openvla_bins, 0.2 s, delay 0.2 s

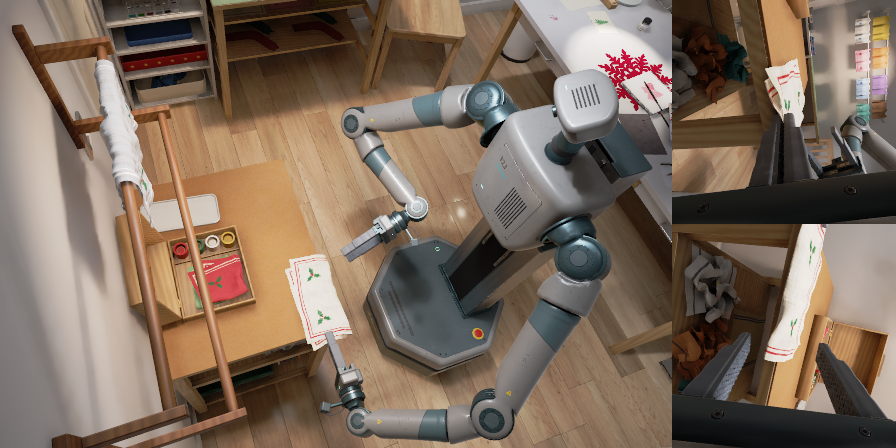R 38 96 1564, -83 55 2, -21 -28 -94, 79. L -20 333 1463, -34 -76 55, 7 -60 -80, 2. Base. Camera 1448, 13 -46 -88

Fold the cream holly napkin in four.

128 128 128 128 128 128 158 129 131 126 128 128 128 0 128 128 128
